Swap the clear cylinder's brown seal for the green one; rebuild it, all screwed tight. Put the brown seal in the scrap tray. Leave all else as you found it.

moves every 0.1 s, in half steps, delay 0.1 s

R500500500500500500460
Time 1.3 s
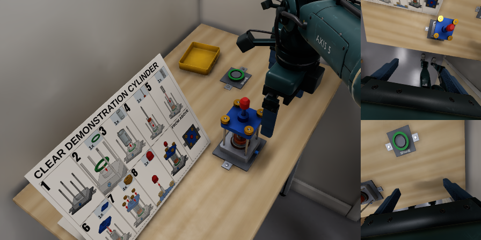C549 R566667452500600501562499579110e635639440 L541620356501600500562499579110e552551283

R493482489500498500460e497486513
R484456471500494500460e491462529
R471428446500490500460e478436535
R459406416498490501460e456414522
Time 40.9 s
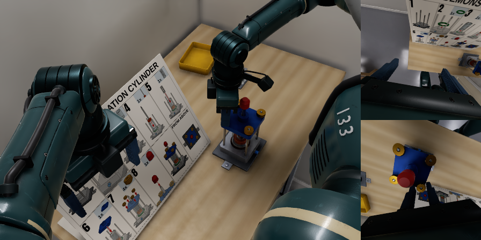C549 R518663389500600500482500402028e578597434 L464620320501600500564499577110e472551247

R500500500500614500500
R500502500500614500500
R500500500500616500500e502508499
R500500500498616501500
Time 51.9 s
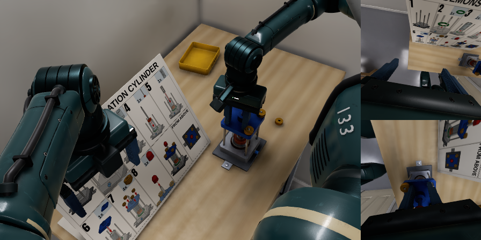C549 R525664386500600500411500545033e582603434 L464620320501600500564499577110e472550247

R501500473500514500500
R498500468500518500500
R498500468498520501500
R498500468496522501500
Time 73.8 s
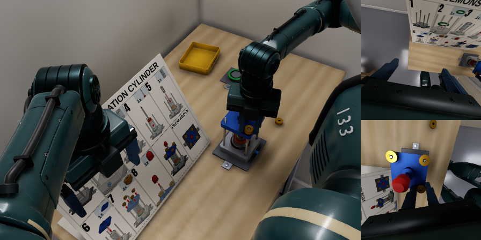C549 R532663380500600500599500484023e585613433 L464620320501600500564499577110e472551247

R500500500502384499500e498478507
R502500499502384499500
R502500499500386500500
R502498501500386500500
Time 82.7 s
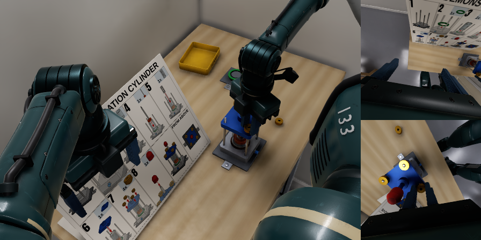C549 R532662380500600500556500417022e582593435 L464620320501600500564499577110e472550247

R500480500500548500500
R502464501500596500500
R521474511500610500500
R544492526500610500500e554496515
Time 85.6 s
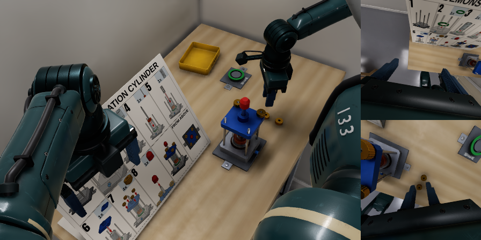C549 R550672414500600500500500600027e620601437 L464620320501600500564499577110e472551247

R444400397498536499500
R449438402499536498500
R458478418500536500500
R472498449498530501500
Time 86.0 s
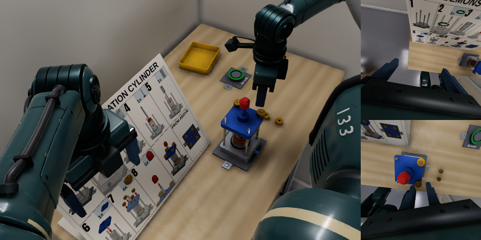C549 R539653394500600500528500596027e600597438 L464620320501600500564499577110e472551247

R488506476498524501500
R496530493498514501500
R499552498
R500554500500500500500e499522496
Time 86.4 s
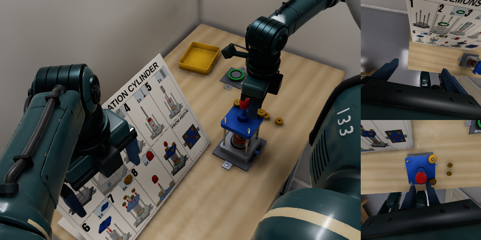C549 R536655386500600500545500589027e591599437 L464620320501600500564499577110e472551247

R500540500e499512498
R498522501
hold
hold
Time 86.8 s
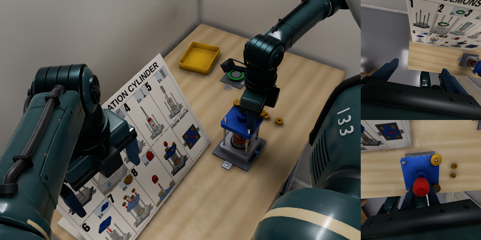C549 R536664386500600500545500589027e591603437 L464620320501600500564499577110e472551247

hold
R500500500500500500518
R500500500500502500500
hold
R503500503500504500500
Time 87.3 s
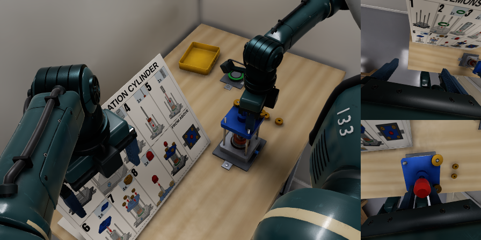C549 R535664386500600499545501589032e591603436 L463620320501600500564499577110e472551247

R512500505
R522500507500508500500
R528500503500514500500
R533500500499518498500
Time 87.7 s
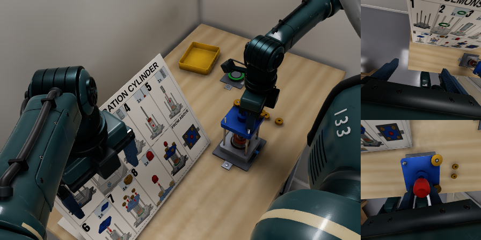C549 R535664386499600500546501589033e592603437 L463621319501600500564499577110e472551247

R535500499499520496500
R535500499497520497500
R533500500497520497500
R529500501497518495500
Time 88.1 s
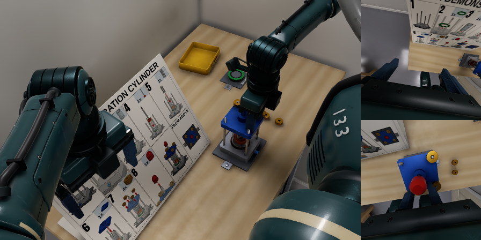C549 R536664386498600501557501582033e593603437 L462621320501600500564499577110e472551247

R523500500497516495500
R515500502497514495500
R513500503
hold
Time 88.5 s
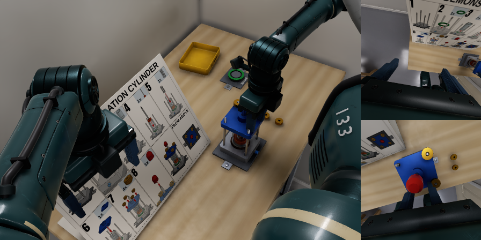C549 R537664385498600501565500576033e592604437 L463620320501600500564499577110e472551247

hold
R509500502497500497493
R504496501
R502490499
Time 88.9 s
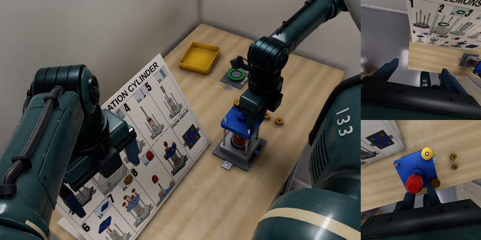C549 R537664385499600500565501576025e592604437 L464620320501600500564499577110e472551247

R498482501
R498472501
R500470500
R502482499
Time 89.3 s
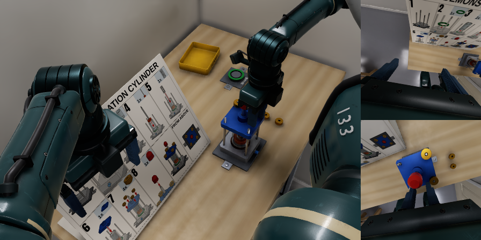C549 R537659385500600500565501576026e592602437 L464620320501600500564499577110e472551247

hold
hold
hold
R508490514500492500505
R518482530500484500500
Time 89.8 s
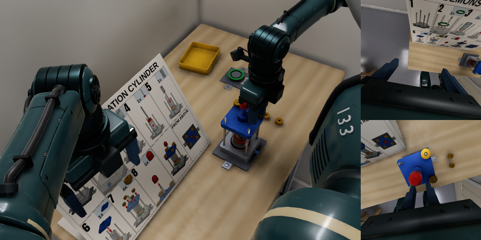C549 R538657387500600500563500577029e594601437 L463620320501600500564499577110e472551247

R522486538500480500500
R521498534500480500500
R511512520500482500500
R504526507502482499500
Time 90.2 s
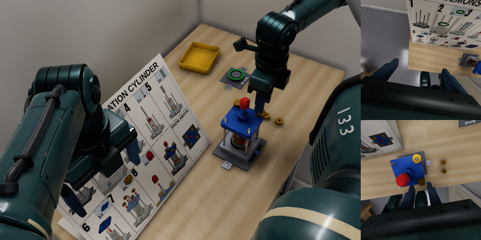C549 R542656393499600499553501585031e601599438 L464620320501600500564499577110e472551247

R501536502501482498500
R498538501500484500500e498510499
R498524501500490500500
R500508500500496500500
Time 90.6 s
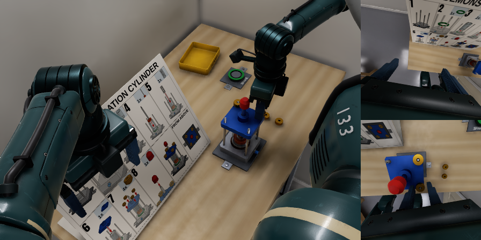C549 R542663393500600500541500591031e602601438 L464620320501600500564499577110e472551247

hold
hold
R500500500500452500469
R500500500500402500500
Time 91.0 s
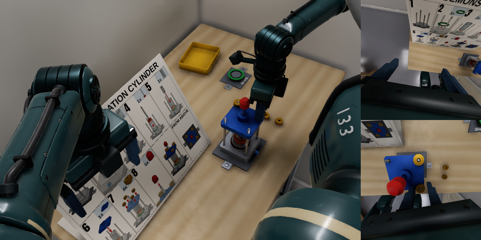C549 R542664393500600500536500593031e602602438 L464620320501600500564499577110e472551247

R500498500500386500500
R501498504502386499500e496486501
R501498502502384499500
R501498504502384499500
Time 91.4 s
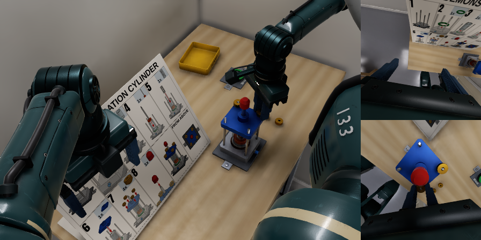C549 R542664393500600499452501588022e601600438 L464620320501600500564499577110e472551247

R501498504502384499500e496486501
R501498504502386499500
R501498504502386501500
R501498504502384501500
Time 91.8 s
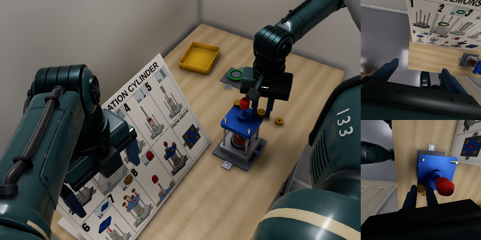C549 R542664393501600499402501519022e601598438 L463620320501600500564499577110e472551247

R501498504502384501500e496484499
R501498504502386501500
R501498504502384501500
R501498504502384501500
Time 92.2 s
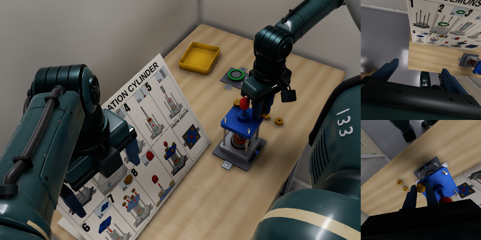C549 R542664393500600500423500436022e600596438 L463620320501600500564499577110e472551247

R501498504502386501500
R501498502502386499500e496484501
R501498502502384499500
R501498502502392499500
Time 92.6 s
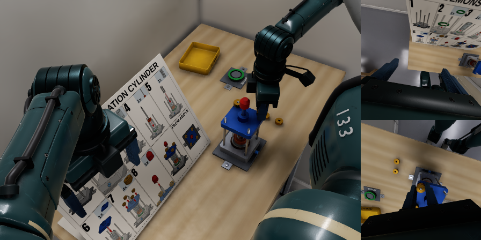C549 R542663393500600500501500400022e600594439 L464620320501600500564499577110e472551247

R501498502502434499500
R501500502502476501500
hold
hold
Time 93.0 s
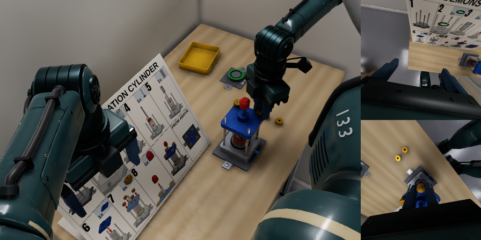C549 R542663393500600500541500409022e600593439 L464620320501600500564499577110e472551247

R501500502500550500515
R501500502500600500506e500500500
R500500500500614500500
R498500499500614500500
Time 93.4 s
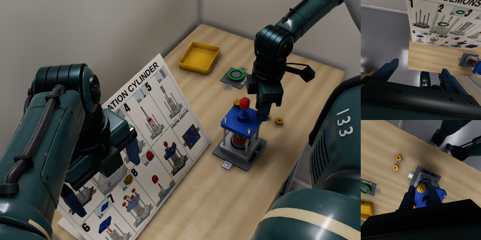C549 R542663393500600500494500400028e600593439 L464620320501600500564499577110e472551247

R498500501500616500500
R500500500500614500500
R500500500500614500500
R500500500500616500500e498504499
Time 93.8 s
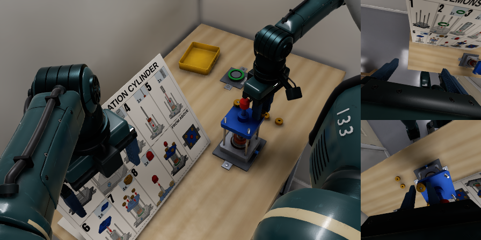C549 R542663393500600500420500441028e600596438 L464620320501600500564499577110e472551247

R500500500500616500500
R500500500500614500500
R502500499500614500500
R500500500500616500500
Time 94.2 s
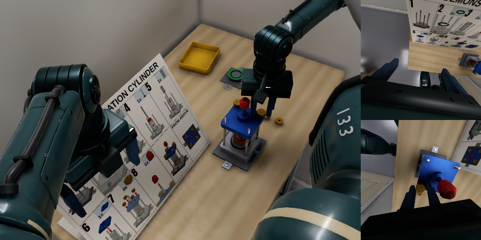C549 R542663393500600500403500524028e600597438 L464620320501600500564499577110e472551247

R500500500500616500500e502502501
R500500500500614500500
R500500500498614501500
R500500500498616501500
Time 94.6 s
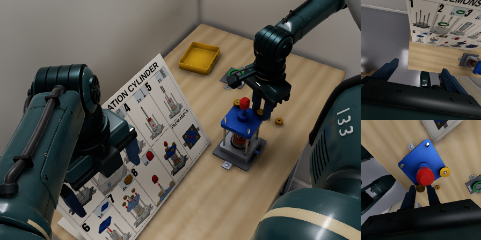C549 R542663393501600500457500590028e601599438 L464620320501600500564499577110e472551247

R500500500500616500500
R500500500500614500500
R499500498501614502500e502506499
R500500500500614500500
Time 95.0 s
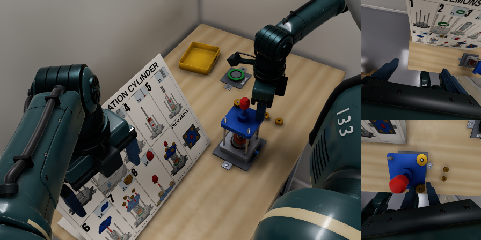C549 R542663393500600500542500591028e602602438 L464620320501600500564499577110e472551247

R500500500498614501500
R500500500498616501500
R500500500500616500500e502508499
R500500500500614500500
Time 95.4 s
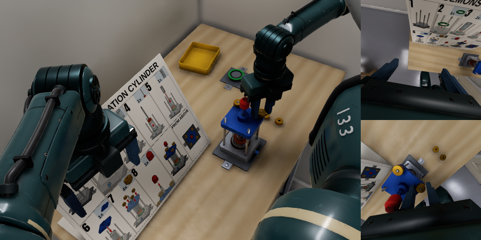C549 R542663393500600500597500525028e602604438 L464620320501600500564499577110e472551247

R500500500500614500500
R500500500501608502500e502506499
R500500500501566502500
R500500500500522500500
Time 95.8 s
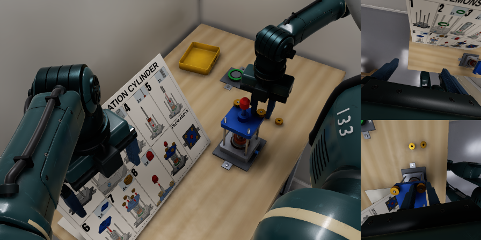C549 R542663393499600500584501445028e603606437 L464620320501600500564499577110e472551247

hold
hold
R500500500500450500472
R500500500500402500500
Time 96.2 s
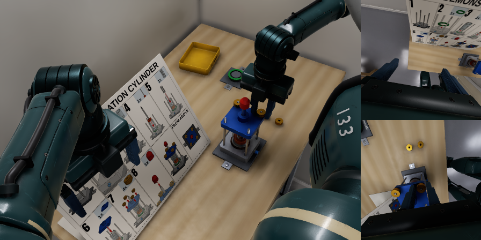C549 R542663393500600500586500448027e602606437 L464620320501600500564499577110e472551247

R500500500500386500500
R500500500500386500500e499484502
R500500500502386499500
R500500500502384499500
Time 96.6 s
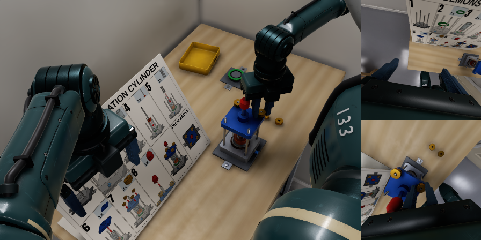C549 R542663393500600499595500531022e602604438 L464620320501600500564499577110e472551247

R500500500500384500500
R500500500502384499500e494484502
R500500500502386499500
R501500502502386499500
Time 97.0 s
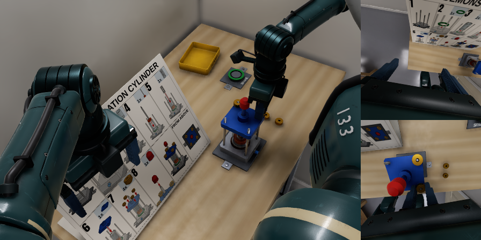C549 R541663393500600499526501597022e602601438 L464620320501600500564499577110e472551247

R501500502502384499500
R501500502502384499500
R501500502502386499500
R501500502502386499500e494484502
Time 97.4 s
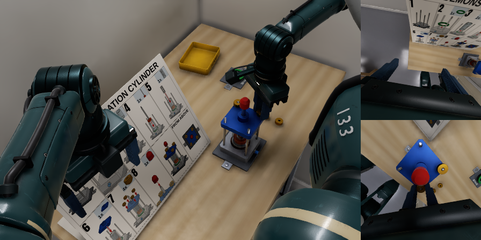C549 R542663393500600499442501581022e601600438 L464620320501600500564499577110e472551247

R501500502502384499500
R501500502502384501500
R501500502502386501500
R501500502502386501500
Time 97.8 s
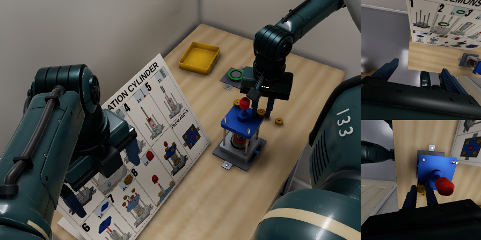C549 R542663393501600499400501507022e601598438 L464620320501600500564499577110e472551247

R501500502502384501500e496488499
R499500502502384501500
R499500502502386501500
R499500502502386501500e498486501
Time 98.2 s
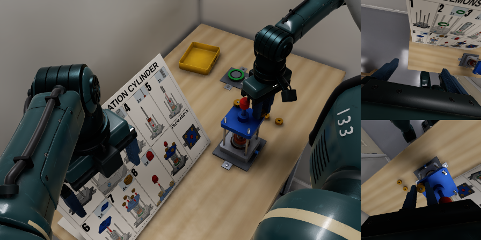C549 R542663393500600500431500428022e600596438 L464620320501600500564499577110e472551247

R499500502502384499500
R499500502502384499500
R499500502502386499500
R498500501502394499500
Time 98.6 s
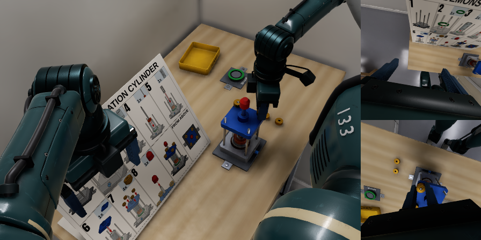C549 R542663393500600500512500401022e600593439 L464620320501600500564499577110e472551247

R498500501500434500500
R498500501501476502500
hold
hold
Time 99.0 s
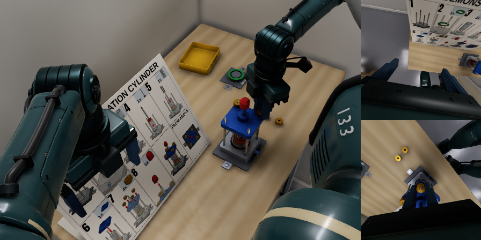C549 R542663393500600500541500409022e600593439 L464620320501600500564499577110e472551247

R498500501500550500514e498496501
R498500501500598500506
R500500500501614502500
R502500499501616502500
